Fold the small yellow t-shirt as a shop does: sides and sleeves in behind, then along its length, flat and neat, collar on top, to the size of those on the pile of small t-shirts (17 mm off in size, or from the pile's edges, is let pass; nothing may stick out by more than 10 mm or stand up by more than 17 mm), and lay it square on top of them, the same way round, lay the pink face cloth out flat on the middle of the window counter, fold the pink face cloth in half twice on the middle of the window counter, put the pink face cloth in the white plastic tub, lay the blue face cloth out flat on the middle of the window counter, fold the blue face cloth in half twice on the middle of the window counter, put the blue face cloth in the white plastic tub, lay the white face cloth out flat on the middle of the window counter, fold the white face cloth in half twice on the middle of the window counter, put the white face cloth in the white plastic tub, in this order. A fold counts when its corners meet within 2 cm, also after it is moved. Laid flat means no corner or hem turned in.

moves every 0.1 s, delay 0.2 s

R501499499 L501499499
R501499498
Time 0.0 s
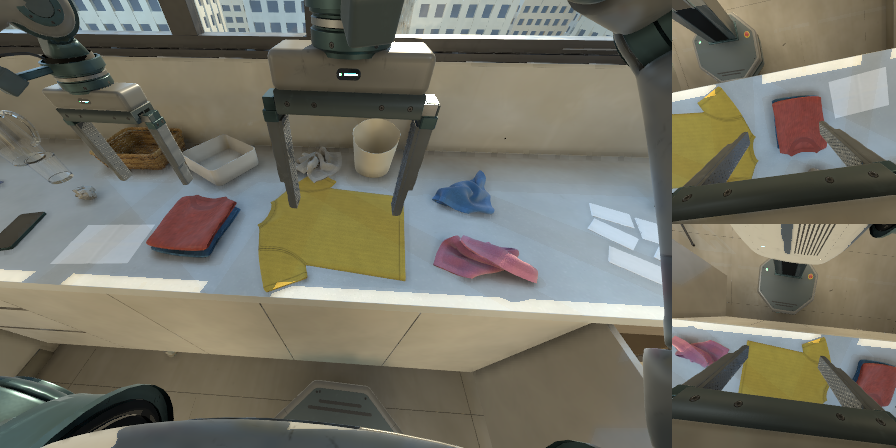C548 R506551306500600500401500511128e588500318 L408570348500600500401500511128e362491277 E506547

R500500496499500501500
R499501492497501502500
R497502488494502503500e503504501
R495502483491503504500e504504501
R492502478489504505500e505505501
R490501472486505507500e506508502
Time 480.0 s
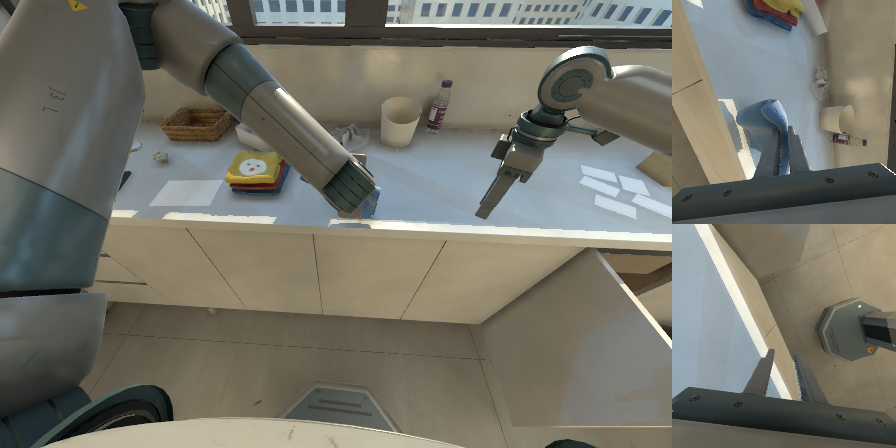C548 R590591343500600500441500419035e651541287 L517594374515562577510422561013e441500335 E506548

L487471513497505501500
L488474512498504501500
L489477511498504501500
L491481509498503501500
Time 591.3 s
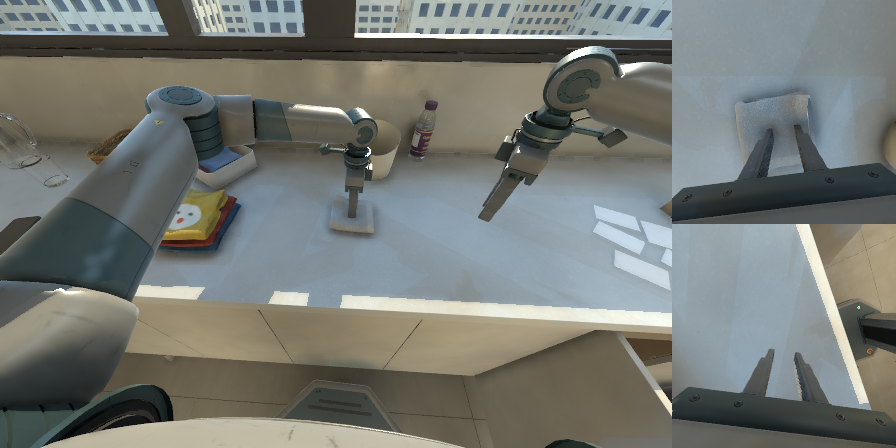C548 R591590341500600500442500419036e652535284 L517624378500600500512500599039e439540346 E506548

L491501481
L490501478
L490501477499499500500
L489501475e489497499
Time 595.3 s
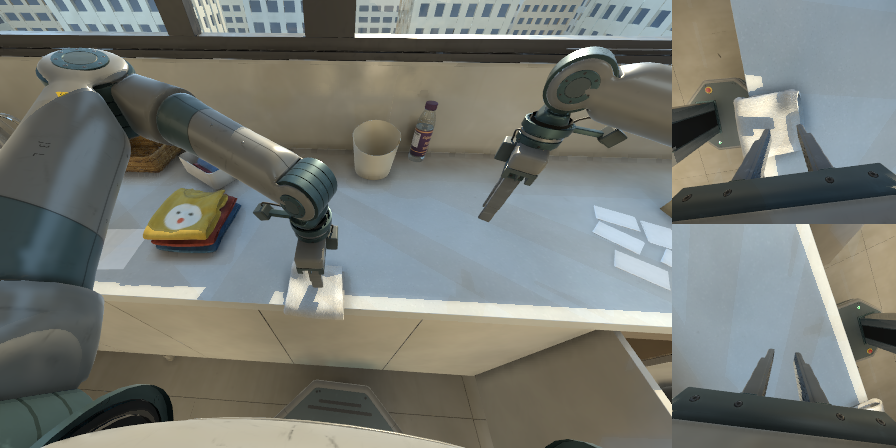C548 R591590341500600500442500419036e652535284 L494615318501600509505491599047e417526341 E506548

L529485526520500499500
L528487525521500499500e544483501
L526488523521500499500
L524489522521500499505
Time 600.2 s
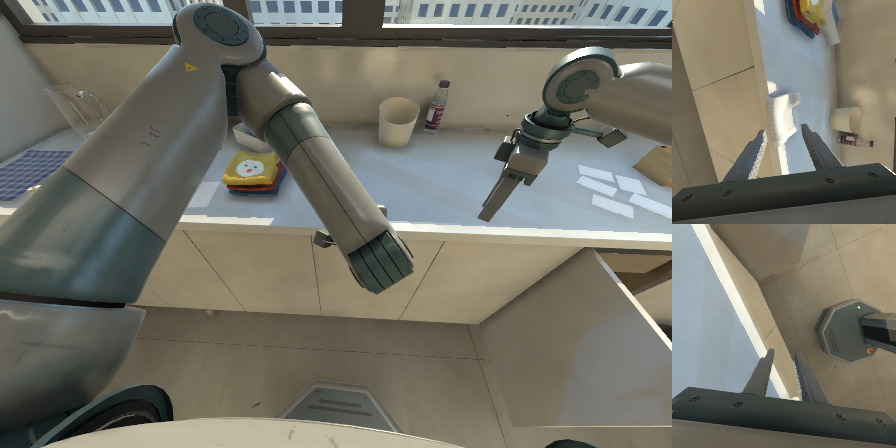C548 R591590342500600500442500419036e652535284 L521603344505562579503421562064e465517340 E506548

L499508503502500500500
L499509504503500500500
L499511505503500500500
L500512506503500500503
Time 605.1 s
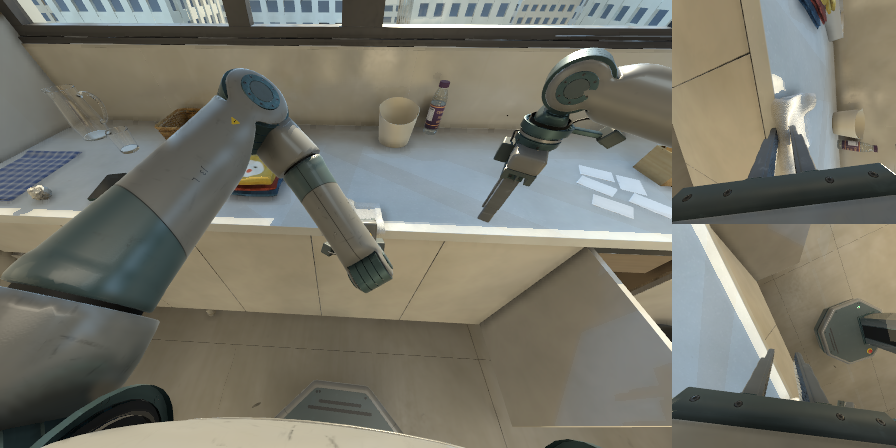C548 R591591341500600500442500419036e652535284 L522626362505553585503415553022e468535343 E506548

L499499499500500500497
hold
L499499499500500500497
hold
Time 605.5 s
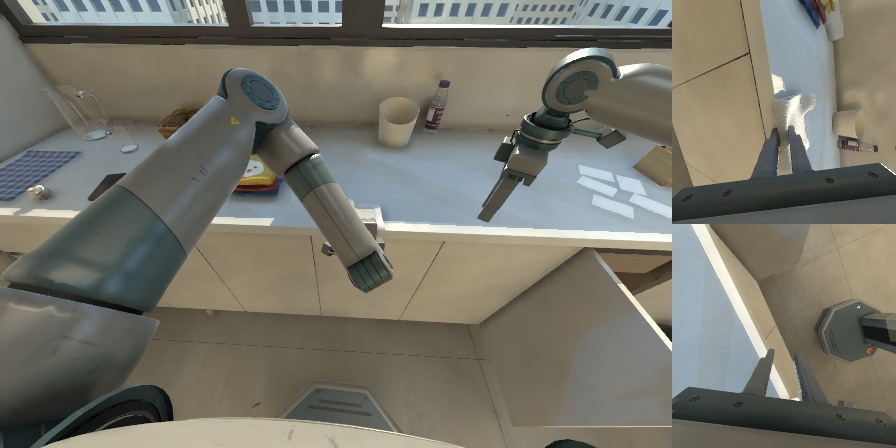C548 R591591341500600500442500419036e652535284 L522626362504553585503415553017e468535343 E506548

L499499499500500500497
hold
L499499499500500500497
hold
L499500499500500500497
hold
L499500499500500499497
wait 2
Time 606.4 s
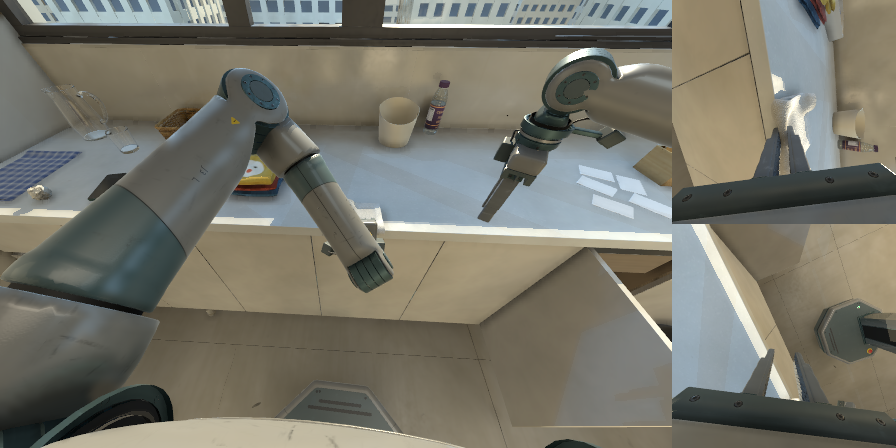C548 R591591341500600500442500419036e652535284 L522626362504553585503415553012e468535343 E506548

L499499499500500500500
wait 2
L499492500
L499485501499499499500
L499478503
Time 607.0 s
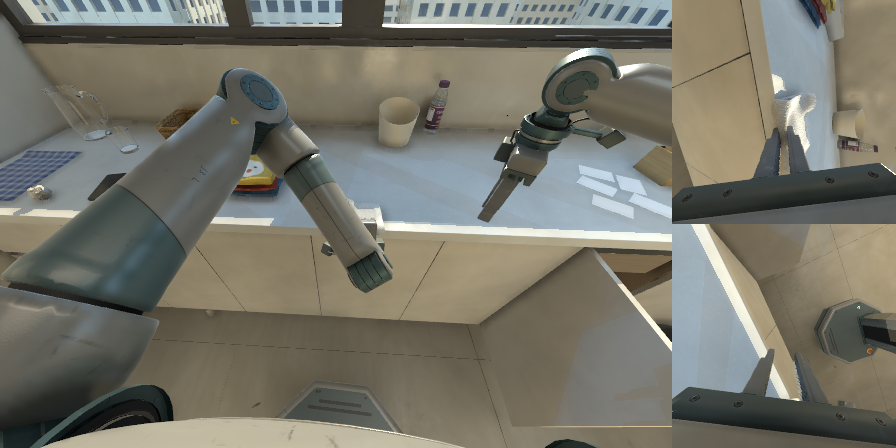C548 R591591341500600500442500419036e652535284 L522626362505553585503415553012e467535343 E506548

L499474504498499499500
L499470506498498499497e490474496
L497468508498497500500
L495465510498496500500
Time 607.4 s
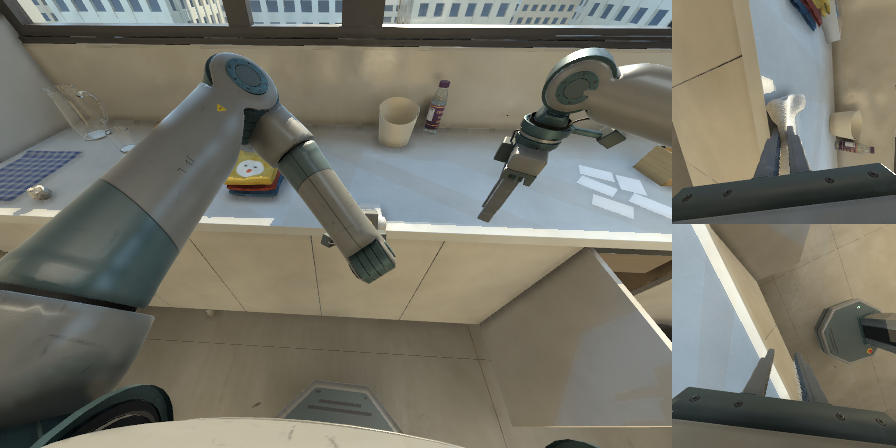C548 R591591341500600500442500419036e652535284 L522619363504555584501416555012e465530343 E506548

L492464513498495500500
L488463516498494500500
L486463517498494501500
L485462518498494501500e477472493
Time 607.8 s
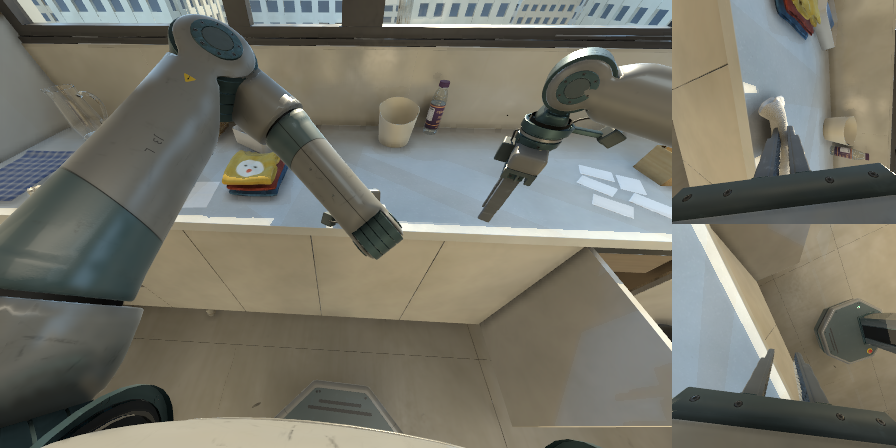C548 R591591341500600500442500419036e652535284 L520608367500557582499418557012e460520341 E506548

L485463518498494501500e479473492
L486463518499494500500e482474491
L486465517499493499500
L487466516499493499500
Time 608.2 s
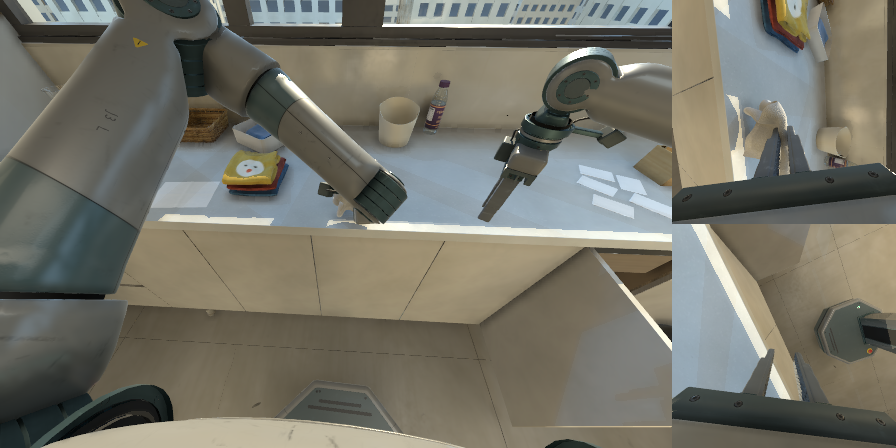C548 R591591341500600500442500419036e652535284 L516595373494559580496419559012e452510339 E506548

L487469515499494499500
L487471515499494500500
L488474513499495500500
L490477512499495500500
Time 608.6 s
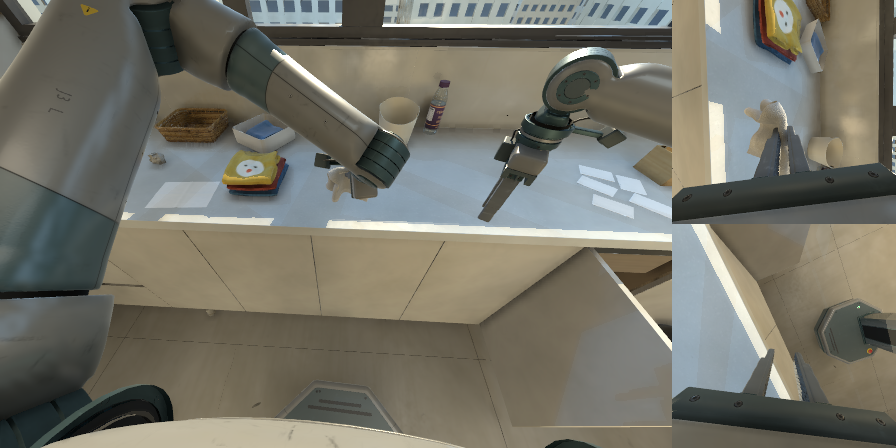C548 R591591341500600500442500419036e652535284 L512584379488560579491420560012e446503336 E506548

L491480510499496500500
L494487506
hold
hold
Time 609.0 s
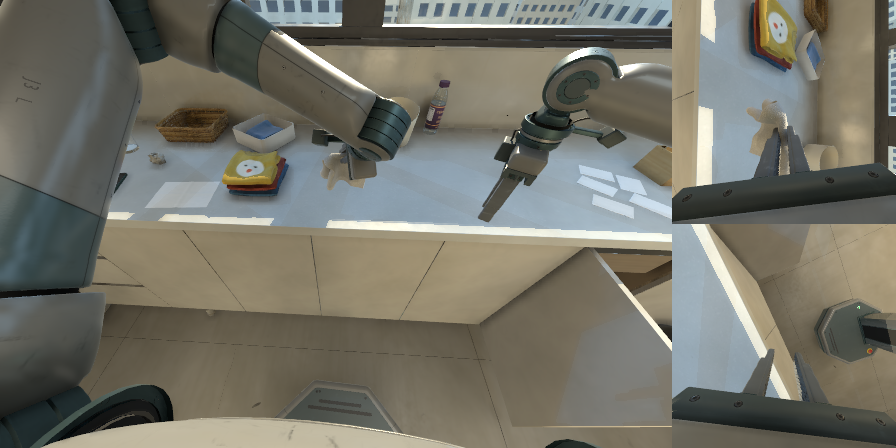C548 R591591341500600500442500419036e652535284 L509577384484562577488421560012e443500334 E506548

hold
hold
B502501500
B508503500
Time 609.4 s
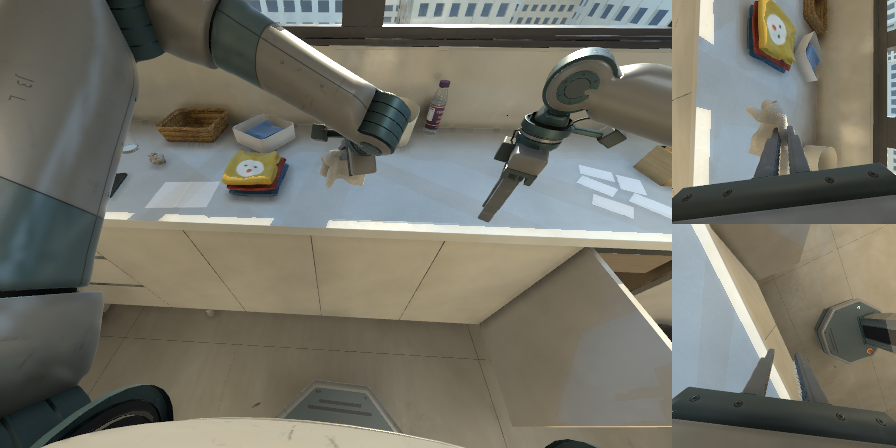C548 R591591341500600500442500419036e652535284 L508576384483562577487421560012e442499334 E506548

B517506500
B527508500
B535511500
B542514500
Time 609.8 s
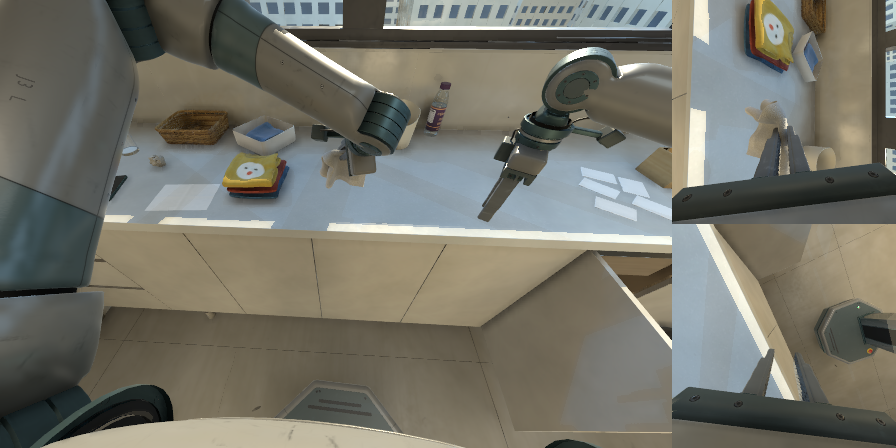C548 R591590342500600500442500419036e652535284 L508576385483561577488421560012e442499334 E506548

B547516500
B550517500
B552517500
B554518500
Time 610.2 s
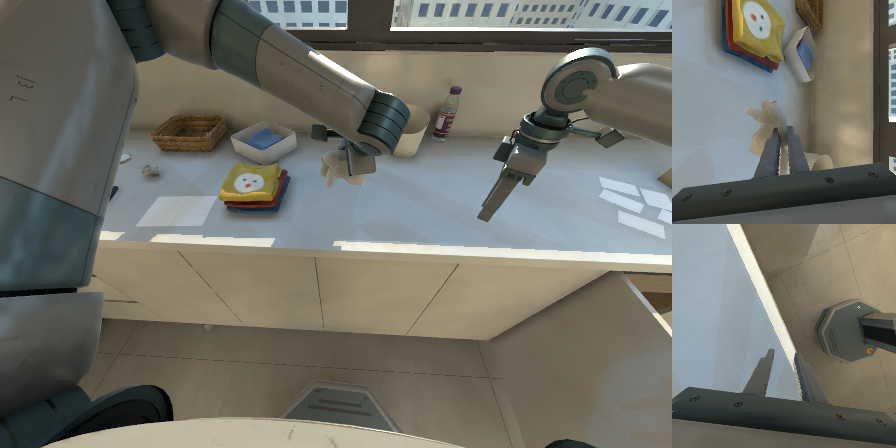C548 R591591342500600500442500419036e652535281 L508576384483562577487421560012e443499332 E506548

B553517500
B550517500
B545515500
B540513500
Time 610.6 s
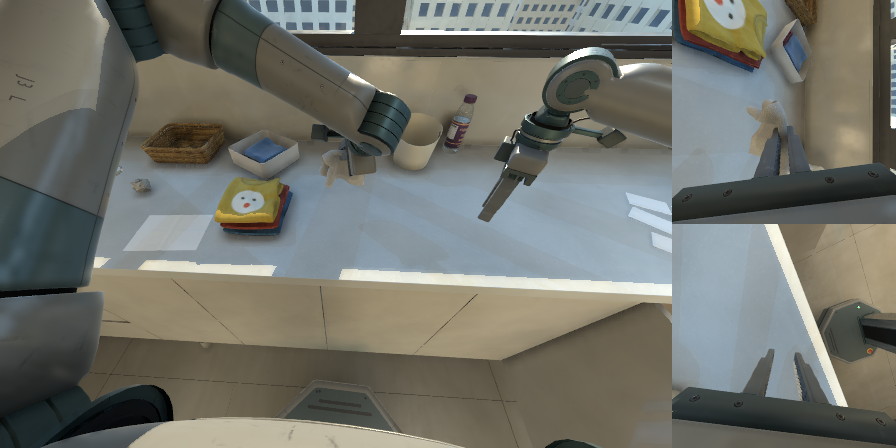C548 R591591341500600500442500419036e652535281 L508576384483562577487421560012e443499331 E506548

B533511500
B525509500
R499498498 B516505500
B507502500
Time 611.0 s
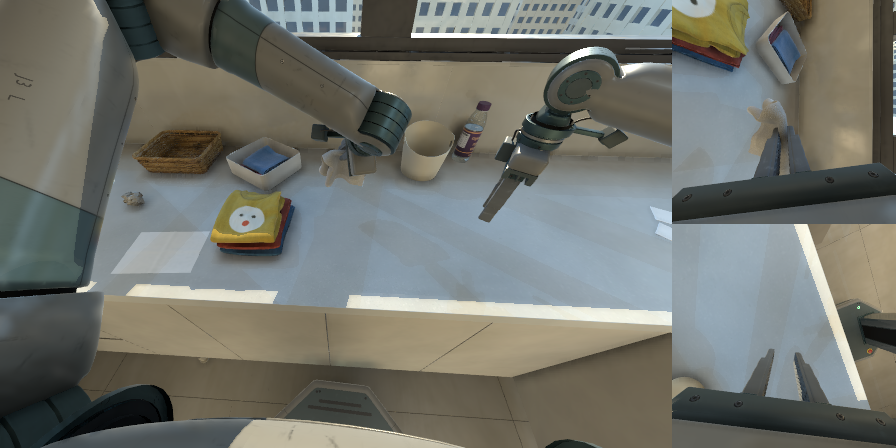C548 R591591341500600500442500419036e652535281 L509576383483562577488421560012e443499332 E506548

hold
hold
hold
hold
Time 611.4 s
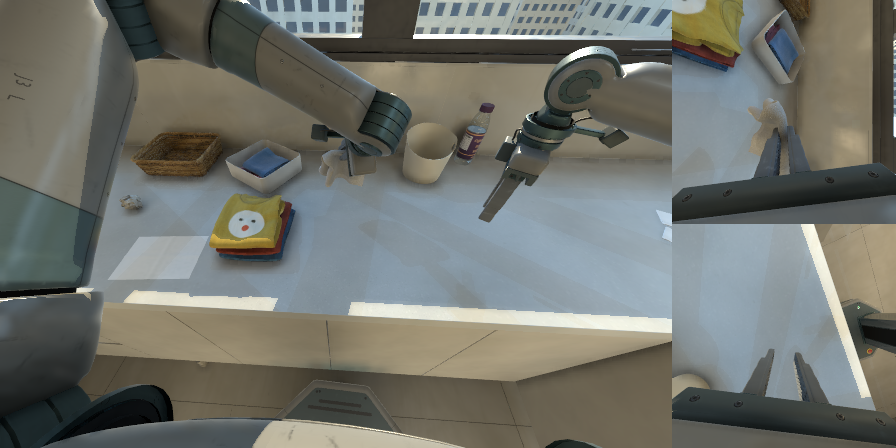C548 R591590341500600500442500419036e652535283 L508576383483561577488421560012e442499334 E506548

hold
hold
hold
hold
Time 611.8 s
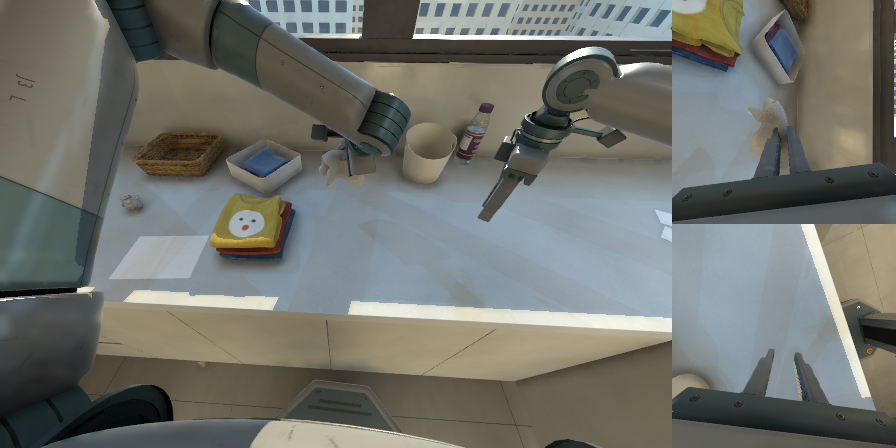C548 R591591341500600500442500419036e652535284 L508576384483562577488421560012e442499334 E506548

hold
hold
hold
hold
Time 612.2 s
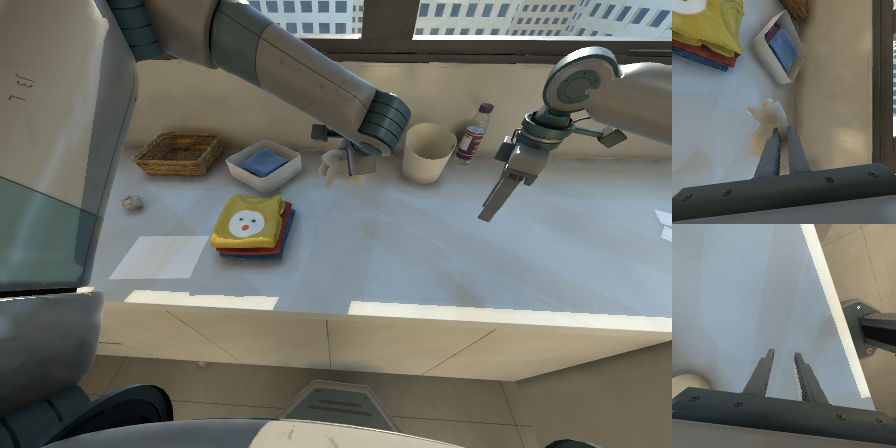C548 R591590341500600500442500419036e652535284 L508576384483561577488421560012e442499334 E506548

hold
hold
hold
hold
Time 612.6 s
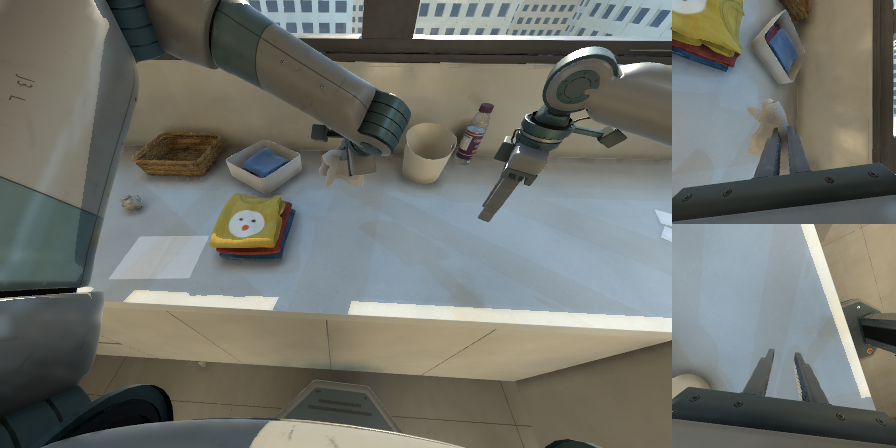C548 R591591341500600500442500419036e652535284 L508576384483562577488421560012e442499334 E506548

hold
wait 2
L492498505500498500500
L484497510501496500500
L477495516501494500500
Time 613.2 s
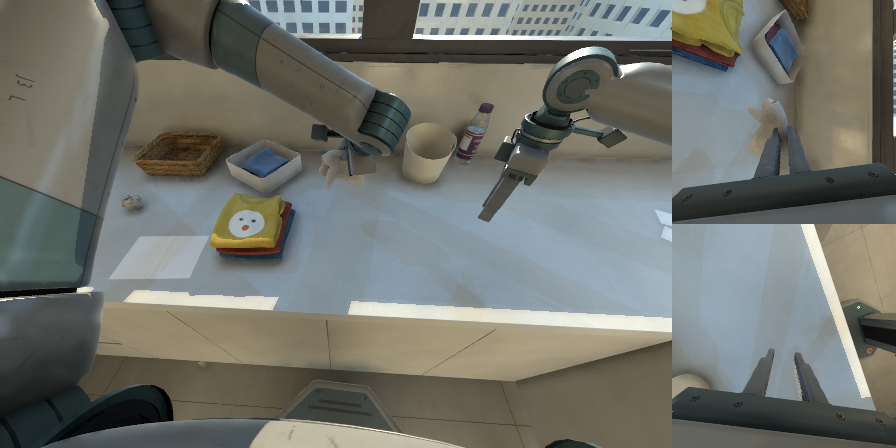C548 R591591341500600500442500419036e652535284 L508576384483562577488421560012e442499334 E506548

L474494518501493500500
L471494521501492500500
L469494522501491500500
R499499499 L466494524501491500500e486503500
